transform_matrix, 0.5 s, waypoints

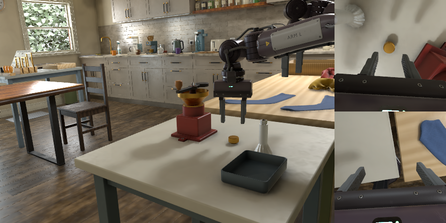R 416 -154 997, 0 0 -100, 0 -100 0, 110. L 483 127 878, 1 0 -100, 92 40 1, 50. Base. Camera 21 873 1127, 69 -68 -24, -71 -70 -6
right matrix: 1.000 0.000 -0.002 0.416 0.000 -1.000 0.001 -0.154 -0.002 -0.001 -1.000 0.997; gripper: 0.110
left matrix: -0.398 0.917 0.007 0.483 0.917 0.398 0.003 0.127 0.000 0.008 -1.000 0.878; gripper: 0.050
base: 0.000 0.000 0.000

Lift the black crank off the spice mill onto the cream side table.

right matrix: 1.000 0.000 -0.001 0.416 0.000 -1.000 0.000 -0.153 -0.001 0.000 -1.000 0.996
left matrix: -0.254 0.967 0.004 0.532 0.967 0.254 -0.002 0.130 -0.002 0.003 -1.000 0.988
